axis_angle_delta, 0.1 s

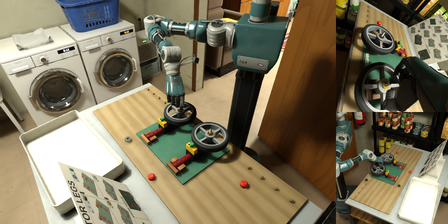R 386 -215 114, 0 0 -100, 82 57 0, 23, tips 17 21 106, 17 73 107, 7 43 72, -10 40 63, -21 39 57. Base. Camera 1060 118 703, -67 -39 -64, -47 88 -5

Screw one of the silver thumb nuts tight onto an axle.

position: 0.0 0.0 0.0; gripper: 2.3; thumb: 0.0 0.0 0.0; index: 0.0 -0.1 0.0; middle: 0.0 0.1 0.1; ring: 0.0 0.0 0.2; little: 0.1 0.0 0.2
base: 0.0 0.0 0.0
